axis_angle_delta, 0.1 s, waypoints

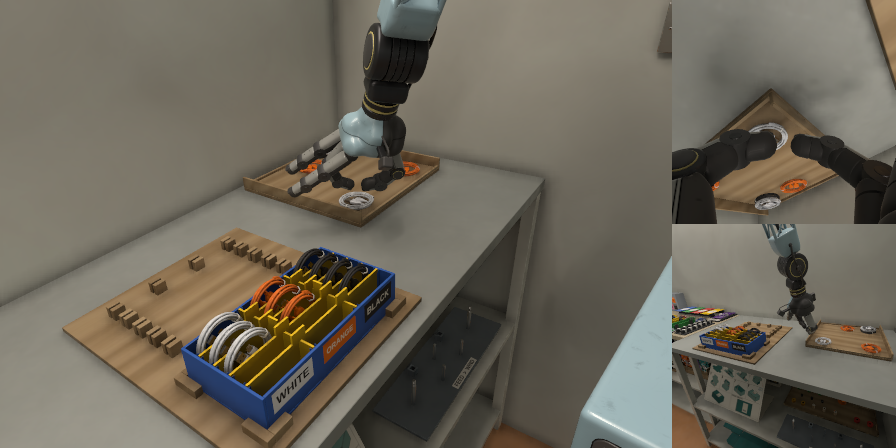R 698 -153 948, 37 -6 -93, 59 79 18, 12, tips 0 -19 158, 30 124 158, 0 17 160, -30 124 157. Base. Camera 136 476 1339, 62 -62 -49, -73 -68 -5

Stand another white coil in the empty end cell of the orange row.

position: 2.4 -4.7 -1.2; rotation: -0.36 -0.26 0.89 6.8; gripper: 1.2; thumb: 0.0 0.0 0.0; index: 0.0 0.2 -0.2; middle: 0.0 -0.1 0.0; ring: 0.0 -0.1 0.0
base: 0.0 0.0 0.0
